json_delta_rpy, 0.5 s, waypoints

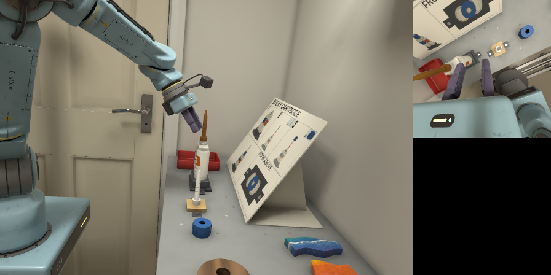R 487 70 1051, 55 -18 -82, -31 -95 0, 32. Camera 434 -650 1222, 11 96 -26, 99 -9 9

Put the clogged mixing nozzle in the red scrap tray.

{"arm": {"position": {"x": 16.0, "y": 83.2, "z": 16.2}, "rotation": {"roll": -0.1, "pitch": 0.0, "yaw": 3.5}}}
